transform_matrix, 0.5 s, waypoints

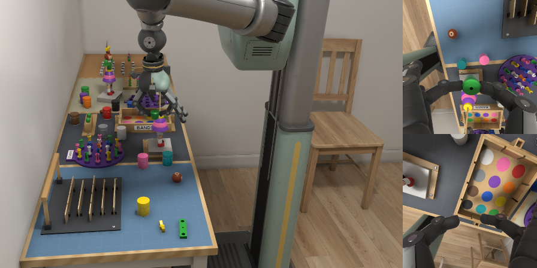R 335 -172 113, 0 0 -100, 41 -91 0, 31, tips 0 -25 129, 23 103 129, 0 23 131, -23 102 129. L 350 112 184, -5 1 -100, 98 -18 -5, 20, tips 0 21 129, 23 -84 143, 0 -16 130, -23 -87 141. Base. Camera 421 1310 723, -16 -88 -44, -99 15 5
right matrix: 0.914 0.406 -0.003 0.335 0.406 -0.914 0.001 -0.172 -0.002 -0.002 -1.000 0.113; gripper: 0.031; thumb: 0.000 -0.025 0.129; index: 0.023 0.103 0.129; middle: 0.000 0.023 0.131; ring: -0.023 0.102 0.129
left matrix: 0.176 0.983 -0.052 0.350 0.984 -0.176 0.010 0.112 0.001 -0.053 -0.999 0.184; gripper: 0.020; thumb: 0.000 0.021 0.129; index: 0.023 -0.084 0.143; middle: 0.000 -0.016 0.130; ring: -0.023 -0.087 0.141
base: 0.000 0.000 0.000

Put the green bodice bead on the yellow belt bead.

right matrix: 0.914 0.406 -0.003 0.335 0.406 -0.914 0.002 -0.173 -0.002 -0.003 -1.000 0.112; thumb: 0.000 -0.026 0.129; index: 0.023 0.102 0.130
left matrix: 0.177 0.983 -0.056 0.333 0.984 -0.177 0.006 0.011 -0.004 -0.056 -0.998 0.251; gripper: 0.006; thumb: 0.000 0.017 0.127; index: 0.023 -0.079 0.145; middle: 0.000 -0.011 0.127; ring: -0.023 -0.089 0.140
